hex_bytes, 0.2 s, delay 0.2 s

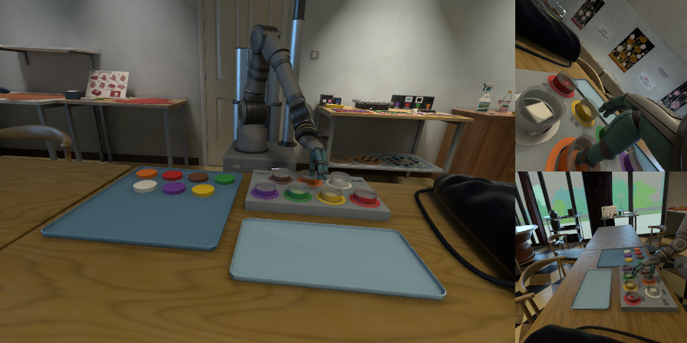R 167 238 607, 3 93 -37, 8 -37 -92, 70, tips 14 -2 104, 20 81 105, 6 80 105. Base. Camera 299, 2 36 93, 100 -4 0

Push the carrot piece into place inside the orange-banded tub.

80383B7738008008001CD800800800800800800800800800800800800
